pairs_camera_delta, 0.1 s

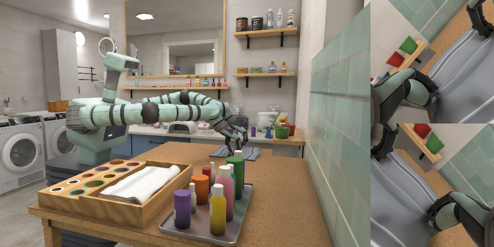R 214 131 1142, 1 99 13, 92 4 -38, 1, tips 14 34 103, 18 49 105, 3 47 104. L 282 108 1303, 1 99 13, -92 -4 38, 1, tips 14 -35 103, 19 -49 105, 3 -48 104. Base. Camera 307, 0 -99 -14

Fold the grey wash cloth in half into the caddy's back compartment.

R: position x=-1 y=-17 z=-2 grip=-1 thumb thumb_x=+3 thumb_y=+28 thumb_z=-15 index index_x=-2 index_y=-22 index_z=-10 middle middle_x=+1 middle_y=-9 middle_z=-4 | L: position x=-1 y=-16 z=-2 grip=-1 thumb thumb_x=+4 thumb_y=-28 thumb_z=-16 index index_x=-3 index_y=+21 index_z=-10 middle middle_x=+0 middle_y=+8 middle_z=-4 | base forward=+0 left=+0 turn_left=+0.0
